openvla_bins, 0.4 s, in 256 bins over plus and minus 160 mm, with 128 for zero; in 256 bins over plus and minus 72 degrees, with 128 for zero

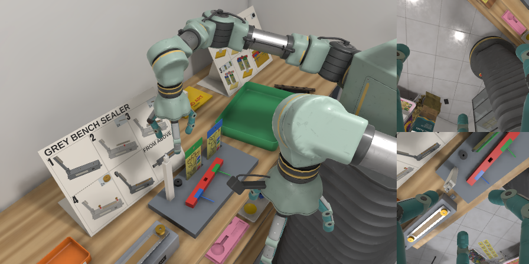R -64 15 901, 2 75 66, 94 20 -26, 75, tips 0 -44 146, 40 23 146, -40 23 146. L 149 168 594, 2 75 66, -50 -56 65, 142, tips 0 82 147, 71 -41 147, -71 -41 147. Base. Camera 892, -1 -75 -66

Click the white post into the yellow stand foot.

112 141 141 127 118 119 110 128 133 128 125 126 128 131 126 128 128 128 128 128 128 128 255 128 128 128 128 128 128 128 128 128 128 128 128
